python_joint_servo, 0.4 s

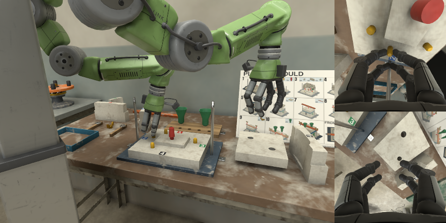R joints 6 -20 68 60 127 139 132, 474 -238 183, 0 0 -100, 98 -18 0, 43, tips 18 -30 147, 18 30 146, -18 29 147, -18 -29 147. L joints -33 -45 62 74 44 -132 126, 269 97 71, -16 18 -97, -70 -71 -2, 9, tips 18 11 146, 18 -14 147, -18 -6 146, -18 6 146. Torso joints 830. Base. Camera -123 -538 371, 58 76 -29, 79 -61 -4
right.servo_j([0.101, -0.342, 1.186, 1.048, 2.215, 2.424, 2.296])
right.gripper.move(0.043)
right.move_thumb(0.018, -0.030, 0.147)
right.move_index(0.018, 0.030, 0.146)
right.move_middle(-0.018, 0.029, 0.147)
right.move_ring(-0.018, -0.029, 0.147)
left.servo_j([-0.572, -0.781, 1.076, 1.293, 0.772, -2.301, 2.202])
left.gripper.move(0.009)
left.move_thumb(0.018, 0.011, 0.146)
left.move_index(0.018, -0.014, 0.147)
left.move_middle(-0.018, -0.006, 0.146)
left.move_ring(-0.018, 0.006, 0.146)
torso.move(0.830)
base.move(0.000, 0.000, 0.000)

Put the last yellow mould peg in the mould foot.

right.servo_j([0.101, -0.342, 1.189, 1.045, 2.214, 2.425, 2.294])
left.servo_j([-0.572, -0.762, 1.043, 1.285, 0.748, -2.264, 2.178])
left.gripper.move(0.000)
left.move_thumb(0.018, 0.006, 0.144)
left.move_index(0.018, -0.006, 0.144)
left.move_middle(-0.018, 0.001, 0.143)
left.move_ring(-0.018, -0.001, 0.143)
